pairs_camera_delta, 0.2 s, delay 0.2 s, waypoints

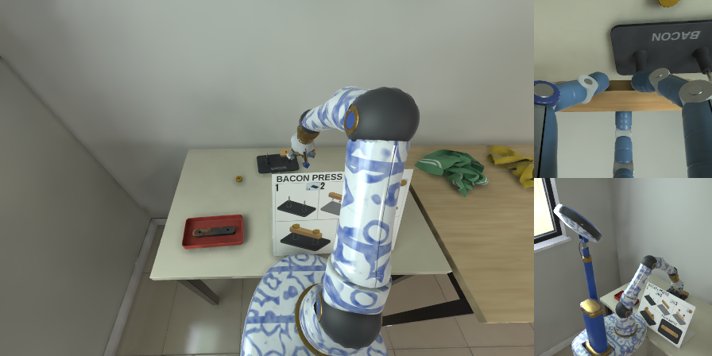R 131 -104 866, -1 25 97, -89 -44 10, 31, tips 0 -24 145, 19 7 144, -23 14 146. Base. Head -1 52. Camera 1595, 0 -62 -79

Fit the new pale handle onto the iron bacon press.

position x=-45 y=+2 z=-13 rotation rx=-15.2 ry=-1.1 rz=-1.9 grip=-15 thumb thumb_x=+0 thumb_y=+2 thumb_z=-2 index index_x=-5 index_y=+1 index_z=-1 middle middle_x=+9 middle_y=-6 middle_z=-4 | base forward=+0 left=+0 turn_left=+0.0 | head pan=-0.1 tilt=-0.1
